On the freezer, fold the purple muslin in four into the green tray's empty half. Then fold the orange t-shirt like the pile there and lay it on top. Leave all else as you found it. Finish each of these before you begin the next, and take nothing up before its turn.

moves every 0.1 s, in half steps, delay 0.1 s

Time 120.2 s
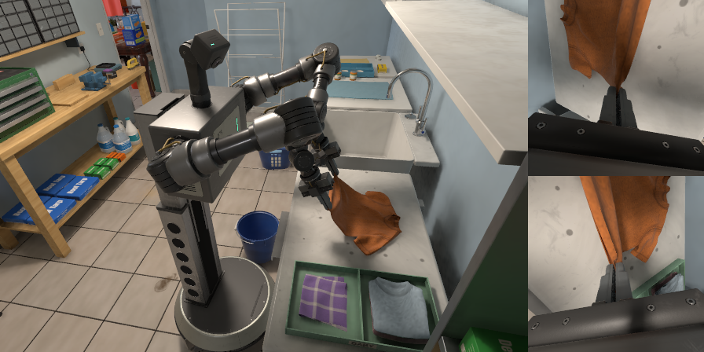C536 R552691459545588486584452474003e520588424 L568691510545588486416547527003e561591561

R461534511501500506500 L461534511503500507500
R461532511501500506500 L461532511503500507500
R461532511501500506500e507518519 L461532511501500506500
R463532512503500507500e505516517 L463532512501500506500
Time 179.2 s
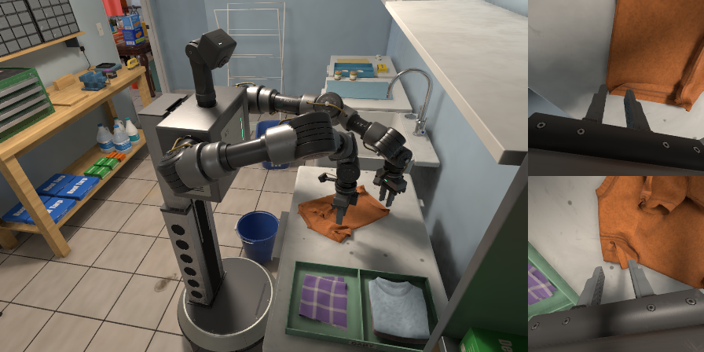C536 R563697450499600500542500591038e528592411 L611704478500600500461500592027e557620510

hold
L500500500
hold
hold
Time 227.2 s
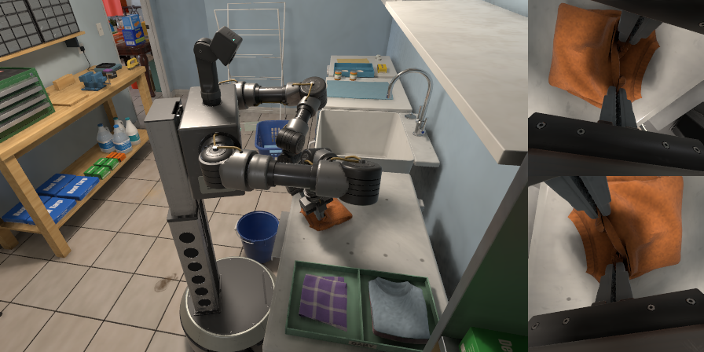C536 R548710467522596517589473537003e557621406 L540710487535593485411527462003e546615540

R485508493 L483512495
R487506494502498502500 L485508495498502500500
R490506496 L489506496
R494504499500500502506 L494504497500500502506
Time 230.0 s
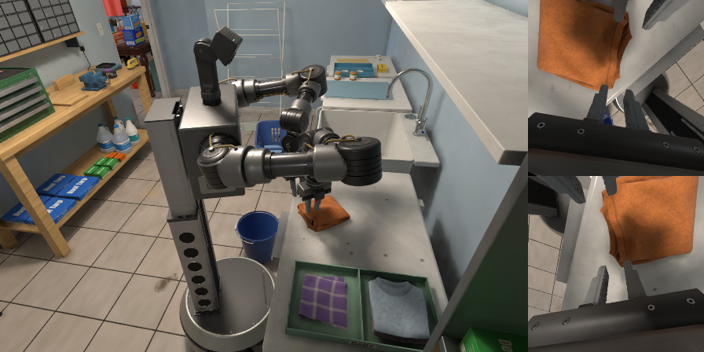C536 R539695463498600505592500539028e555605405 L529695487508598483408501461025e547607550

R537464511496500499500e494460509 L522464547510500504500
R543464512e489446514 L526466551511500506500
R546466514e489450516 L528468558511500506500
R552468515498500498500e492466513 L529470564510500504500
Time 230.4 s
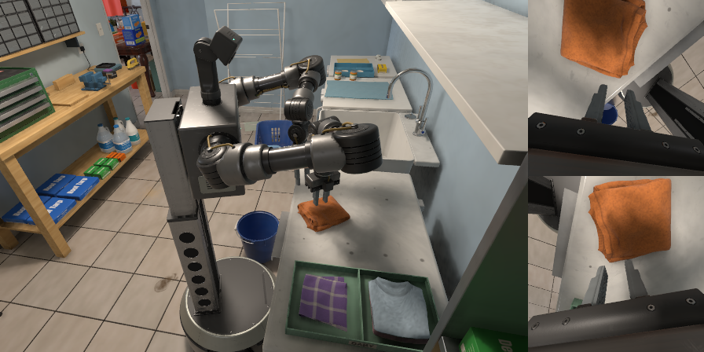C536 R547688465499600503592500539028e554597407 L534688497504599490408500461028e546600558

R556470516 L535470569510500504500e482448554
R562472517496500497503 L540472572510500504500e478444553
R568474518 L543472577510500504500
R566476520 L541474576510500504500
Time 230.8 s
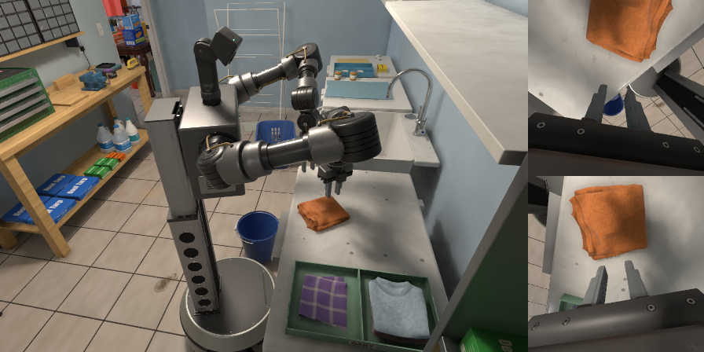C536 R559682468500600502592500539028e553592410 L541682510502600496408500461028e543591568

R544486514498500500500 L527484554
L512494522
hold
hold
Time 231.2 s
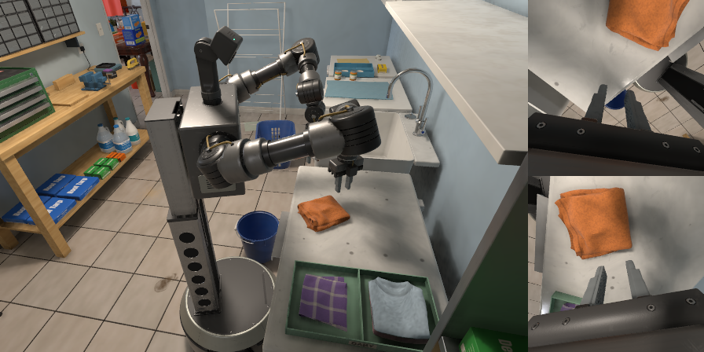C536 R566680471500600500592500539031e553590414 L546680520500600499408500461028e541588576

hold
hold
hold
hold
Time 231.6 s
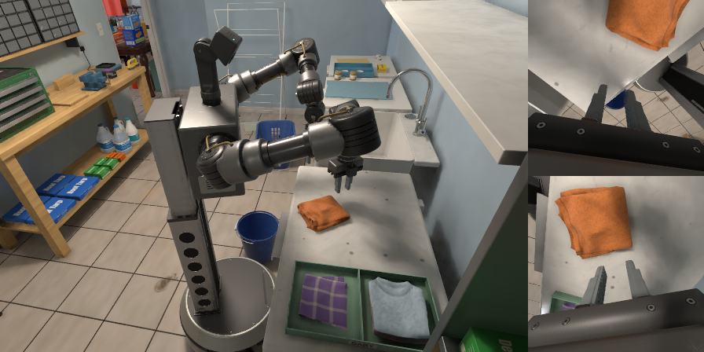C536 R566680470500600501592500539031e553590414 L546680519501600500408500461028e541588576

R506524521500500502500
R512548545497500506500
R514562557497500508500
R515560555497500506500
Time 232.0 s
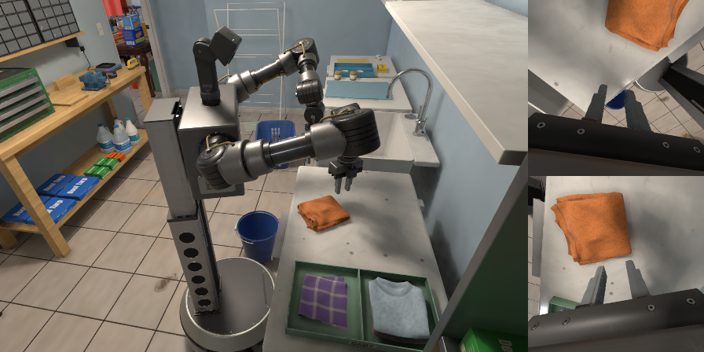C536 R567684474498600500592502539031e555593419 L545680519501600500408501461028e541588576

R512558547497500506500
R508552538497500506500
R503548527497500506500
R502546521497500506500
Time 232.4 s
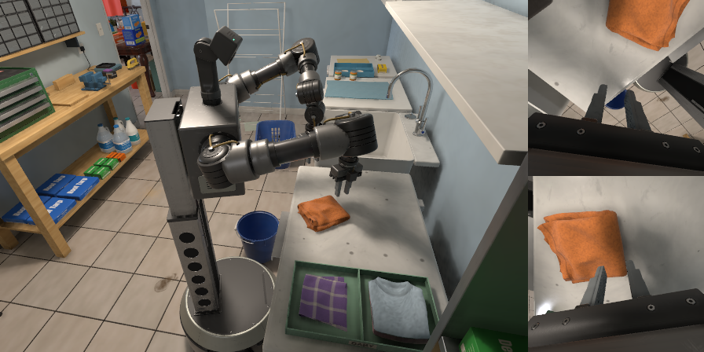C536 R570697485493600497592508539031e559602431 L546680519501600500408501461028e541588576

R502544513
R501542508500500502500
R499538504e503520509
R498536502
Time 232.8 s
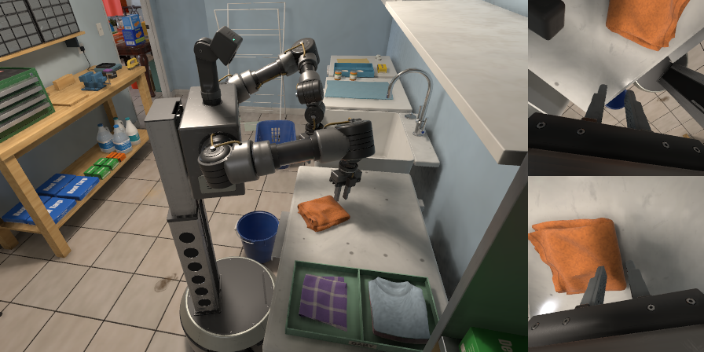C536 R570705487490599496592511539031e560609437 L546680519501600500408500461028e541588576

R498532502
R497528504
hold
R500506500
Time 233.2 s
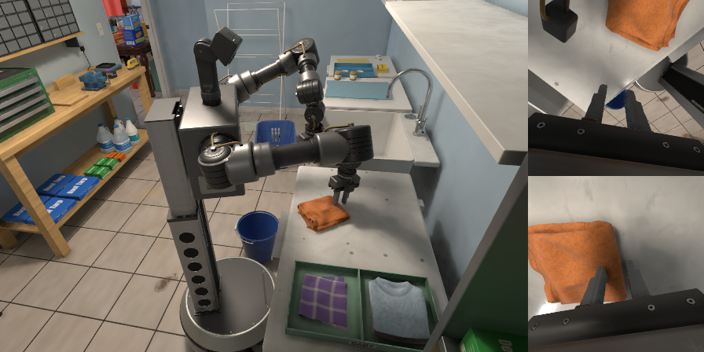C536 R570712488490599496592510539031e561613438 L546680519501600500408501461028e541588576

hold
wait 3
R500502500
R498504500
R498506500
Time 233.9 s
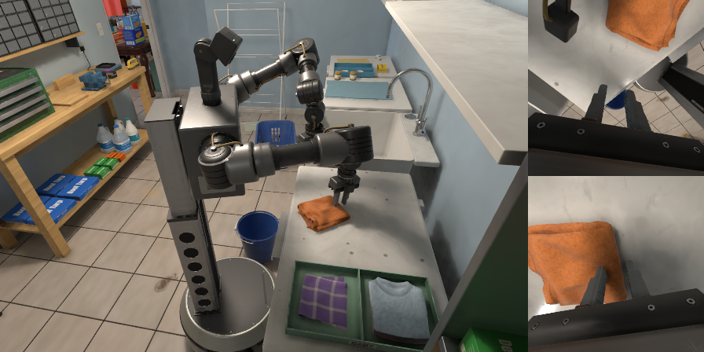C536 R570712488490599496592510539031e561614438 L546680519501600500408500461028e541588576

R498508500
R500508500
R500508500
R498506500
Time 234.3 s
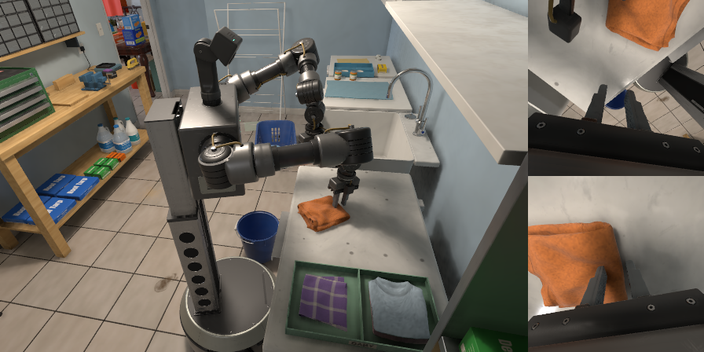C536 R570713488490599496592510539031e561615439 L546680519501600500408501461028e541588576

R498508500
R498508500
R498508500
R498506500
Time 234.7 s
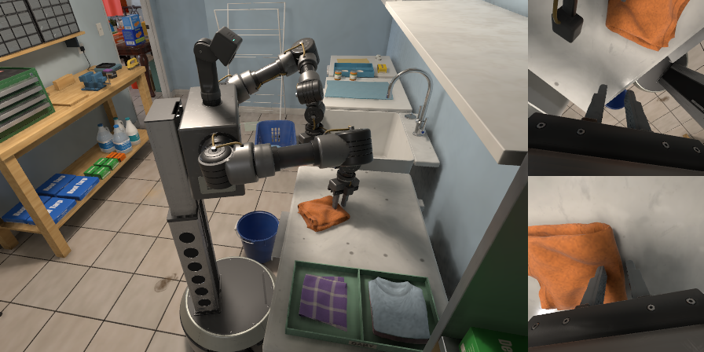C536 R569715487490599496592510539031e561616439 L546680519501600500408501461028e541588576

R500506500
R500506500
R500508500
R498506500500500500493
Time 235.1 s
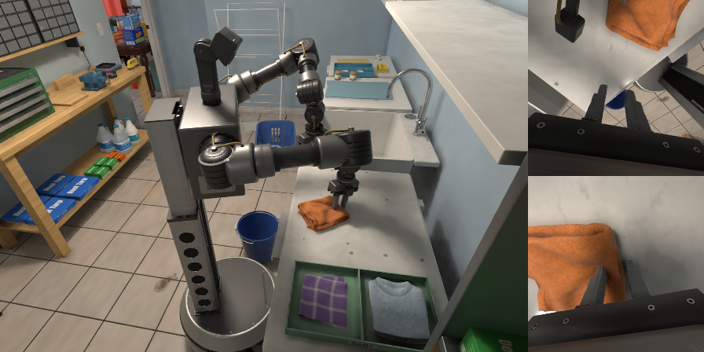C536 R569716487490599496592510539031e561617439 L546680519501600500408501461028e541588576

hold
hold
hold
hold
hold
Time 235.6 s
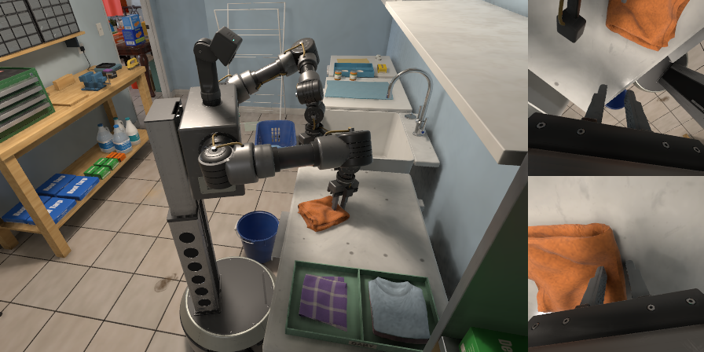C536 R569717487490599496592511539031e561617439 L546680519501600500408501461028e541588576

R502504500
hold
R500506500500500498490
R500506500500500498490
R500504500500500500504
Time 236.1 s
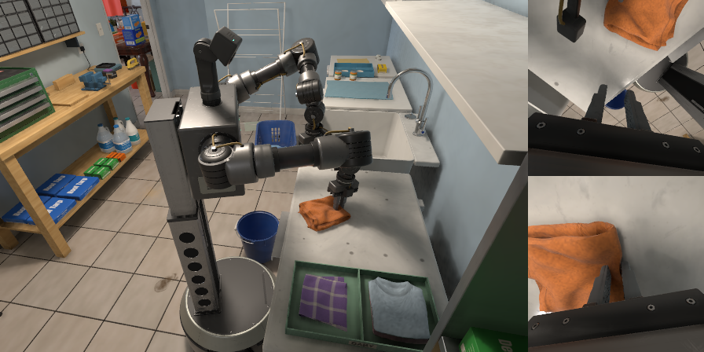C536 R569717487490599496591511539015e561617439 L546680519501600500408501461028e541588576

R502506500500500500500
R500506500500500500491
R500506500500500498490
R500506500500500498490
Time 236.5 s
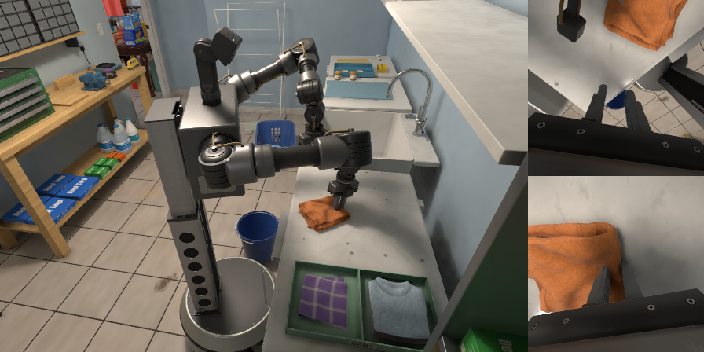C536 R569717487490599496591511539019e561617439 L546680519501600500408501461028e541588576

R500506500500500500497
R502506500500500500495 L502500500
R502506500500500500494
R500506498500500498494
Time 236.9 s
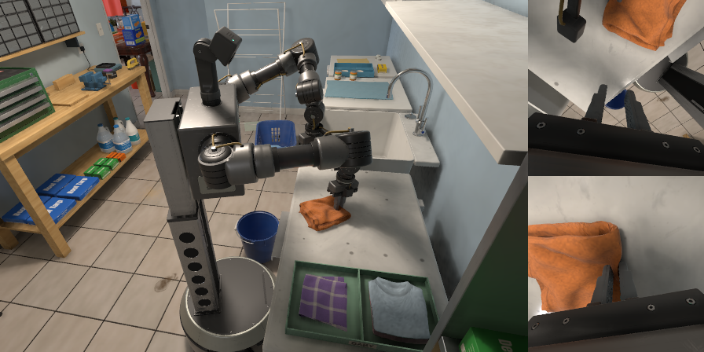C536 R569717487490599496591511539012e561617439 L546680519501600500408501461028e541588576

hold
hold
hold
R500506500500500500490
hold
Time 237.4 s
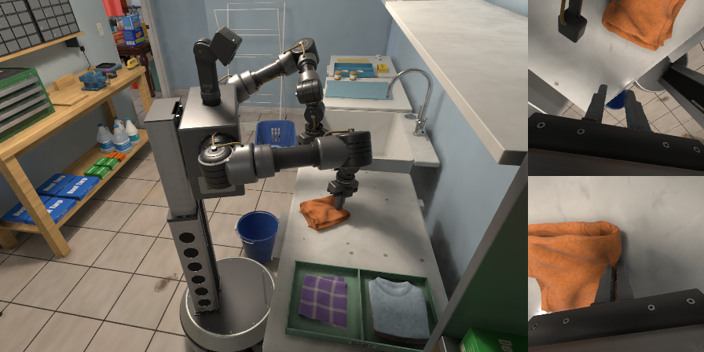C536 R569717487491599496591510539005e561617439 L546680519501600500408501461028e541588576

hold
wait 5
R498494498
R496482497500500498500
R494472497
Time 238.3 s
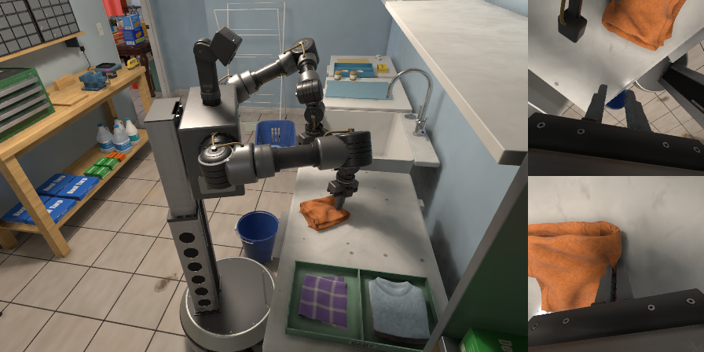C536 R569716487490599496591510539004e561617438 L546680519501600500408501461028e541588576

R494468497500500498500
R492466497500500498500
R492466497
R492468497500500498500
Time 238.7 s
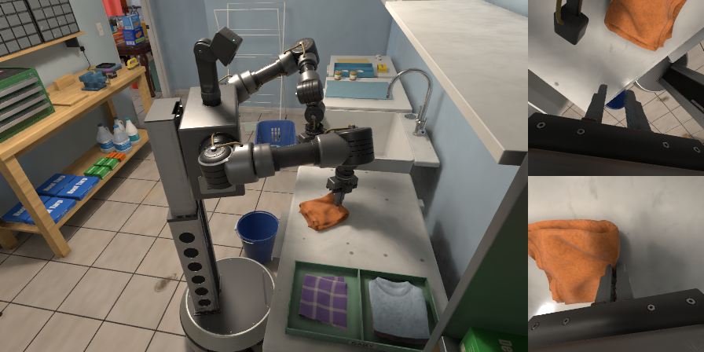C536 R568710487492600497592508539004e561613436 L546680519501600500408500461028e541588576

R491470494501500496500
R491468494
R489468496501500496500
R489470496503500496500
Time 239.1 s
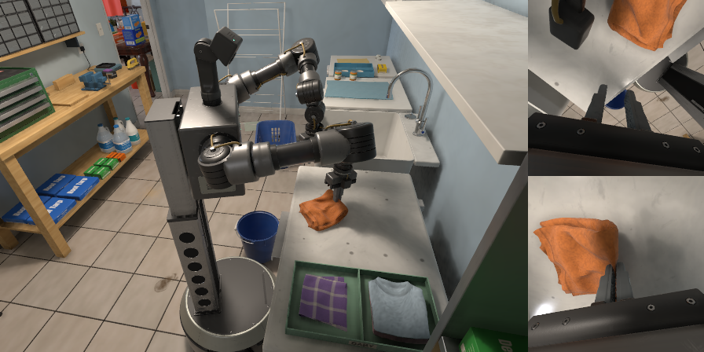C536 R566704486495600497592506539004e560608433 L546680519501600500408500461028e541588576

R489470496503500494500
R489470494
R489470496501500496500e494468489
R487470496501500496500
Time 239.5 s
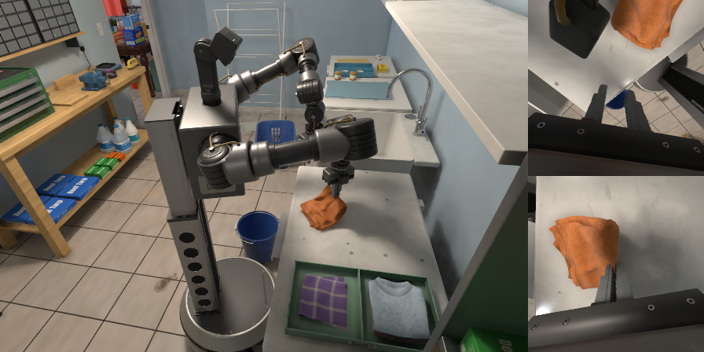C536 R564698485498600499592503539004e559604430 L546680519501600500408500461028e541588576

R487470496503500494500
R487470494
R487470494503500496500
R487470494501500494500
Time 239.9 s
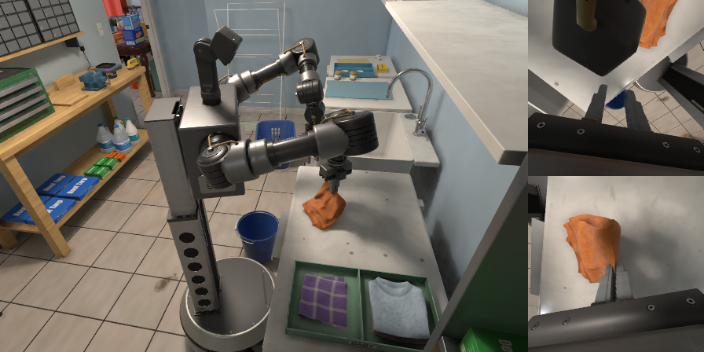C536 R562693484501600500592499539004e558599428 L546680519501600500408500461028e541588576

R489470496501500494500
R489468496503500494500
R489468496503500494500
R489470494503500492500
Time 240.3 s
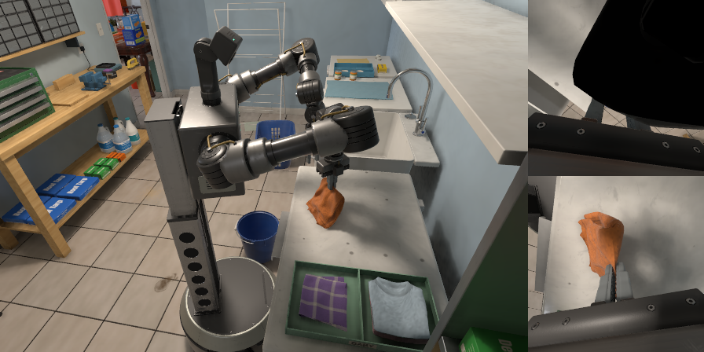C536 R559686483505600502592495539004e556594425 L546680519501600500408500461028e541588576

R489470496503500492500
R489468496503500492500
R489468496503500494500
R489468496503500494500
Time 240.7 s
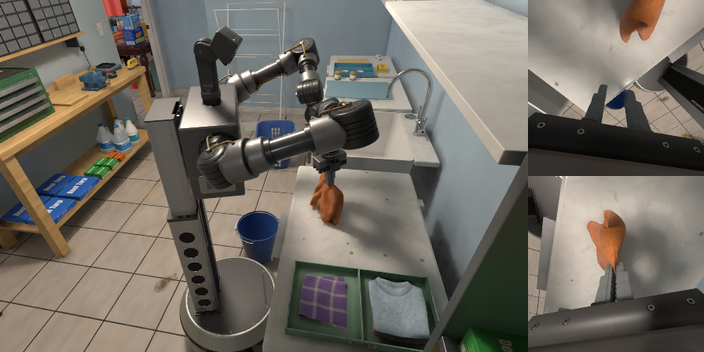C536 R557680482510599504592490539004e555590423 L546680519501600500408500461028e541588576

R489470496503500494500
R489470496501500492500
R490472496501500492500
R494480497
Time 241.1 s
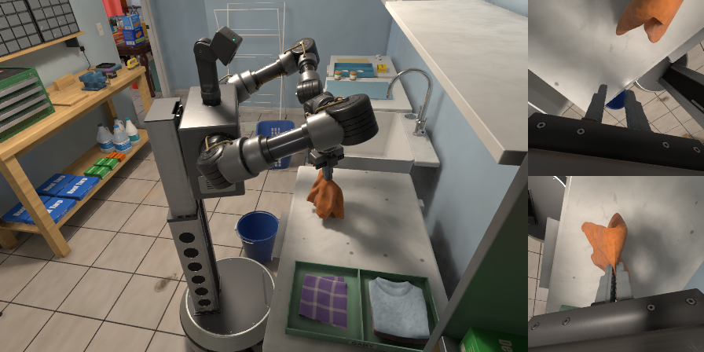C536 R555675481513599506591486539004e552585420 L546680519501600500408500461028e541588576

hold
hold
hold
hold
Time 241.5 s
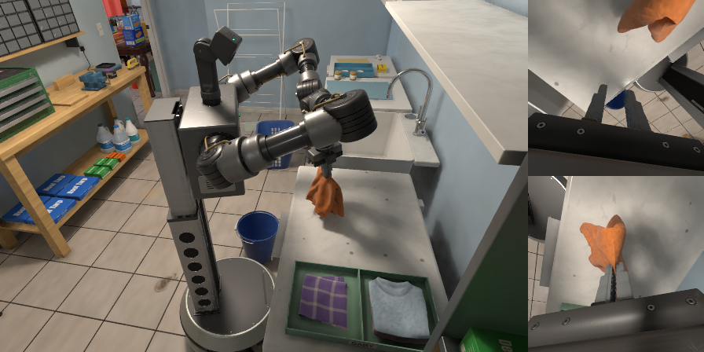C536 R554672481516599506591483538004e551583420 L546680519501600500408501461028e541588576

R498500502
hold
hold
hold
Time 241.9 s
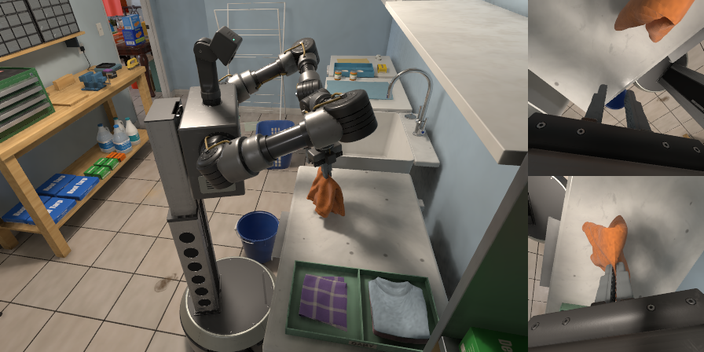C536 R554672481516599506591483538004e551583420 L546680519501600500408501461028e541588576

hold
hold
hold
hold
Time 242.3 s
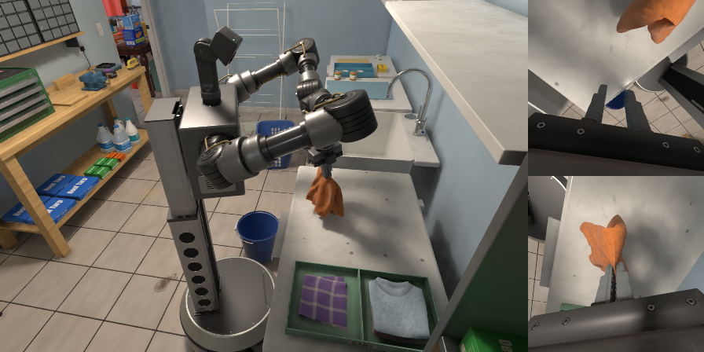C536 R554672481516599506591483539004e551583420 L546680519501600500408500461028e541588576

hold
hold
hold
hold
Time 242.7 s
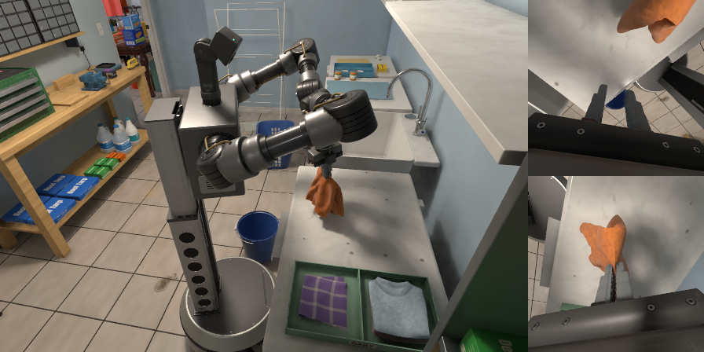C536 R554672481516599506591483538004e551583420 L546680519501600500408501461028e541588576

hold
hold
hold
hold
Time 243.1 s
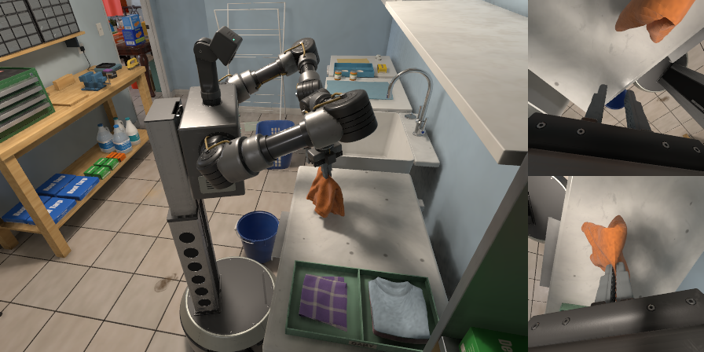C536 R554672481516599506591483538004e551583420 L546680519501600500408501461028e541588576

hold
hold
hold
hold
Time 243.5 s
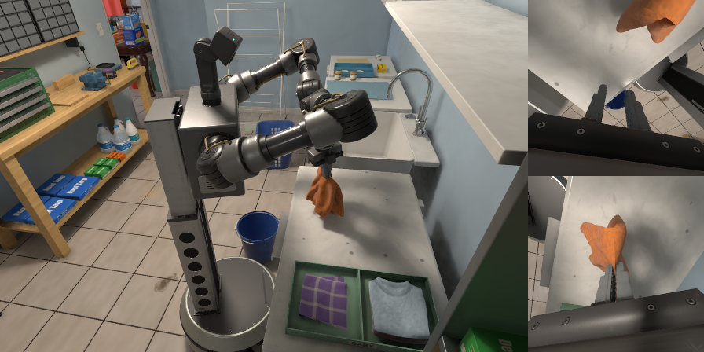C536 R554672481516599506591483538004e551583420 L546680519501600500408501461028e541588576

hold
hold
hold
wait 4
R522498488501490496500
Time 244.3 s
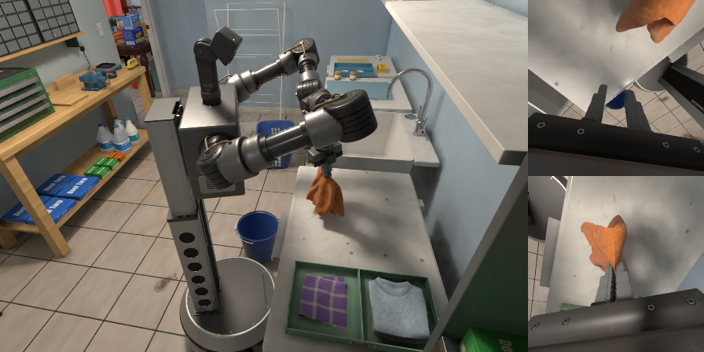C536 R554672481516599506591483538004e551583420 L546680519501600500408501461028e541588576

R547498478499482494500e496502467
R558498470497478493500
R558498468497476493500
R555498467497476493500
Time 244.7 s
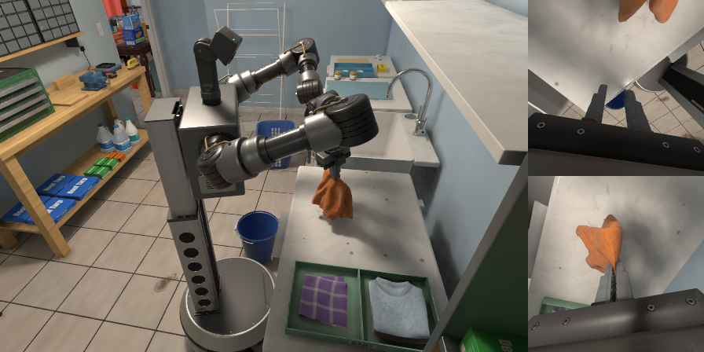C536 R562671476518598507585481549004e551584415 L546680519501600500408501461028e541588576

R552498469497476493500
R550498468497476493500
R551498466497476493500
R549498464497476493500
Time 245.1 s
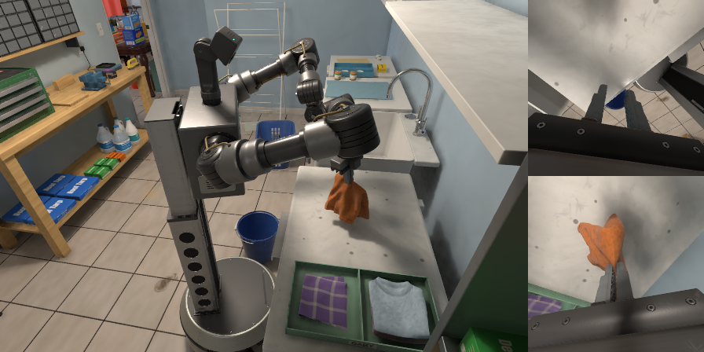C536 R573671470520598509575479563004e550586408 L546680519501600500408501461028e541588576

R547498466497476493500
R545500465495476493500
R543500465497476493500
R541498465501476494500e487508461
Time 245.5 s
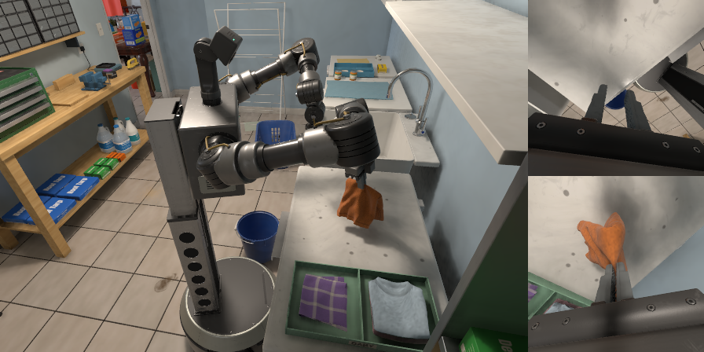C536 R581671464523597510564478573004e549588401 L546680519501600500408501461028e541588576

R539498462507476495500e482512450
R539500460511476498500
R539502460514476498500
R540504458514478498500
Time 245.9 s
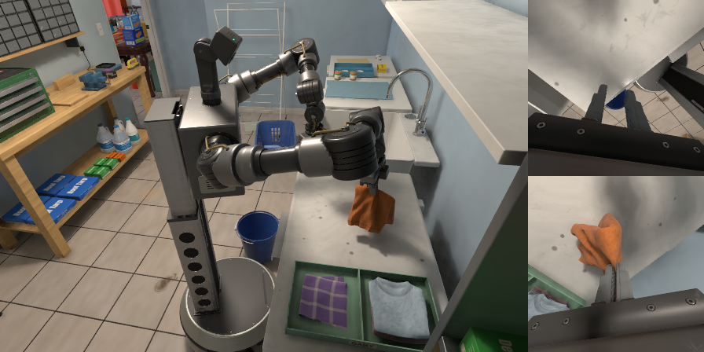C536 R590671455523596518549472583004e546591392 L546680519501600500408501461028e541588576

R538504458514478498500
R536502456514476498500
R534502455514476498500
R528504454514478498500
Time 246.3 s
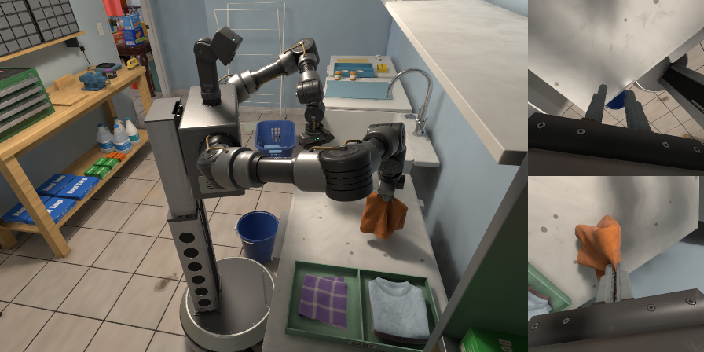C536 R598672447519593531536464586004e542596382 L546680519501600500408500461028e541588576

R524506454514478498500
R520504457514476498500
R513504460514478498500
R505504462514482498500
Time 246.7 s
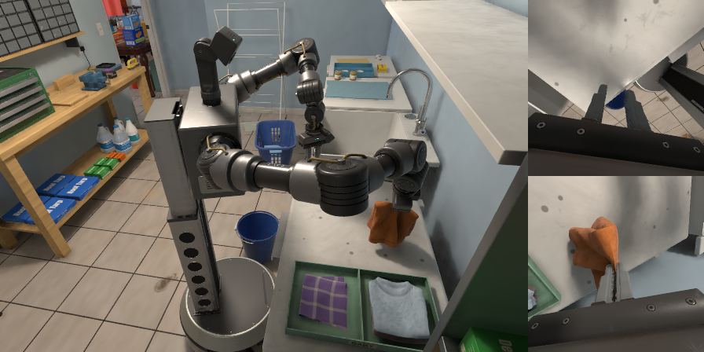C536 R602673438514589543522455586004e539601376 L546680519501600500408501461028e541588576

R496504463513484498500
R492504462510490500500
R492506464508496499500
R492506464508500499500e478506474
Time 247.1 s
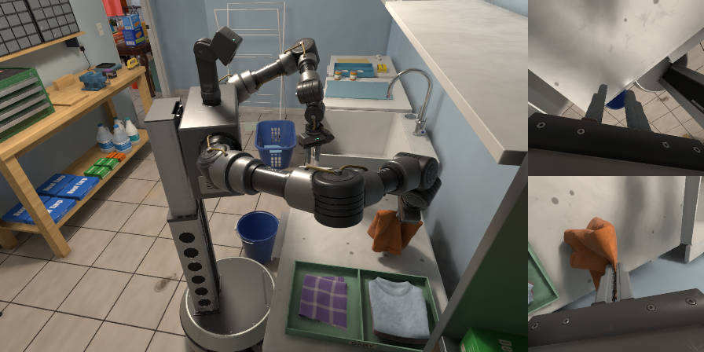C536 R602674430510585551514448584004e536604371 L546680519501600500408501461028e541588576

R492506464507500497500
R490504462507500497500
R490506462506500499500
R492506462508500499500
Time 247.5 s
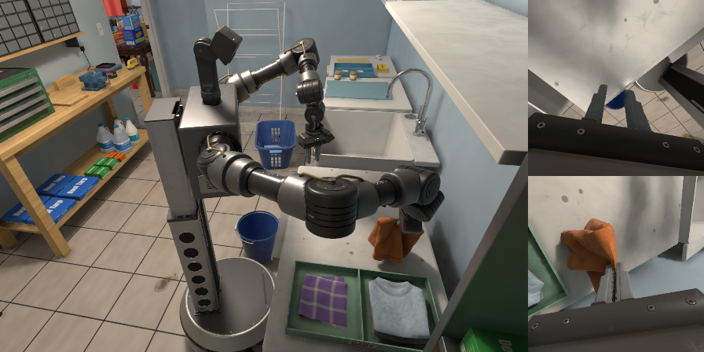C536 R600675423512582555513443581004e532606366 L546680519501600500408500461028e541588576

R492506464508500499500
R492506464509500497500
R492504464
R492504464504500499500
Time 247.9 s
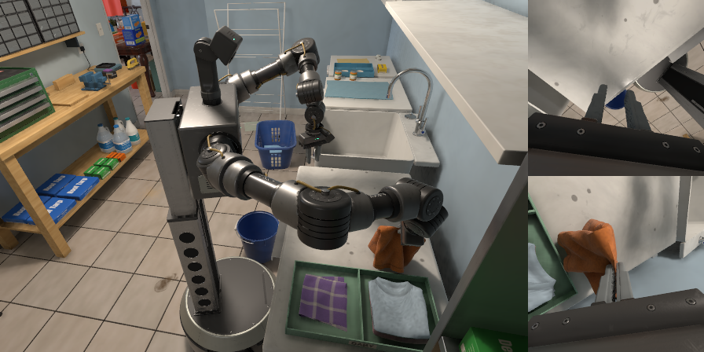C536 R599676416513579560513439578004e528608362 L546680519501600500408500461028e541588576

R492504466
R494504466
R494502466
R492502464
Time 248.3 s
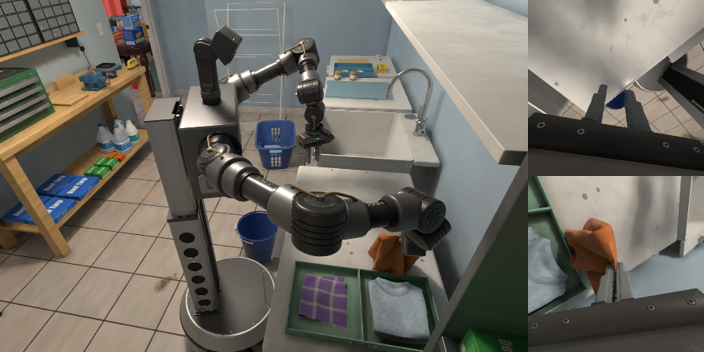C536 R597677409513578561513438577004e525609359 L546680519501600500408501461028e541588576

R492504464
R492504466
R494504466
R494504466
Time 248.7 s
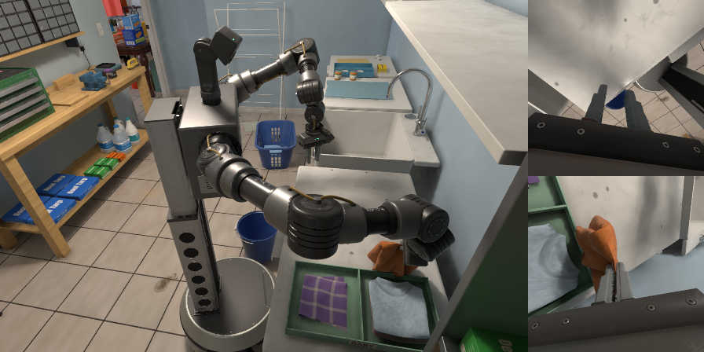C536 R596678403513578561513438577004e523610358 L546680519501600500408501461028e541588576

R494504466
R491502470
R493504468
R493504470
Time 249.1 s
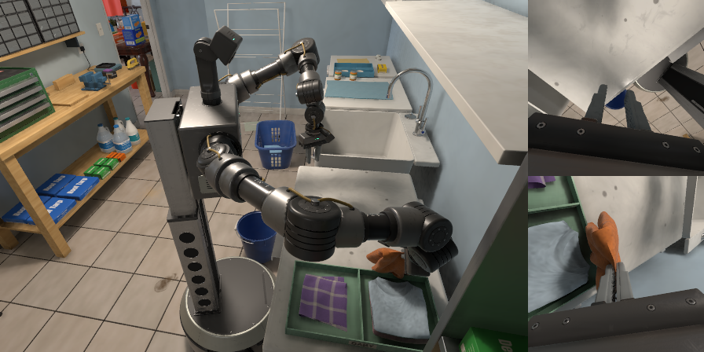C536 R595679395513578561513438577004e521610357 L546680519501600500408501461028e541588576

R493506470
R493508470498498502500
R493510470496498501500
R495510473
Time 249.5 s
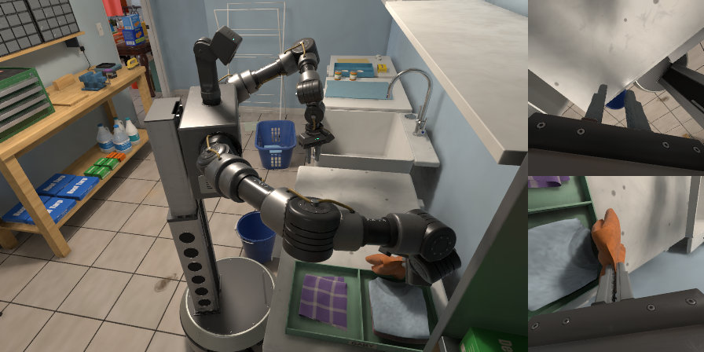C536 R593680389512579560512438578004e521610356 L546680519501600500408501461028e541588576

R495510473496500499500
R495512473
R494512475498500500500
hold
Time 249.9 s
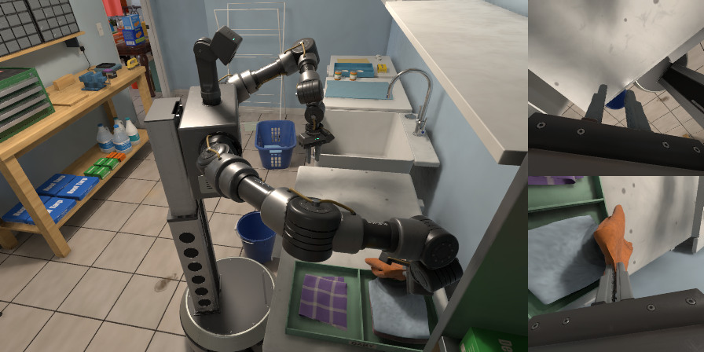C536 R592683384512580559512440579004e521610356 L546680519501600500408501461028e541588576

R497502495
hold
hold
hold
hold
